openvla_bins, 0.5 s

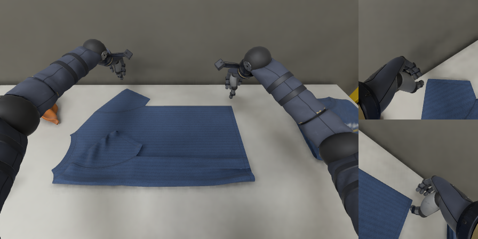R 211 -119 704, 0 67 74, 0 -74 67, 44, tips 15 17 124, 21 76 125, 4 76 125, -12 76 122, -28 79 109. L -264 -205 779, 0 55 83, 0 83 -55, 10, tips 15 -34 124, 21 -60 125, 4 -59 125, -13 -60 122, -28 -62 109. Base. Head 0 48. Camera 1365, 0 -67 -75

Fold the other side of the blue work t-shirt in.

128 128 128 128 128 128 118 128 128 128 128 128 128 128 128 128 128 128 128 128 128 128 128 128 128 128 128 128 28 128 128 128 128 128 128 128 128 128 128 128 128 128 128 128 149 128 128 128 128
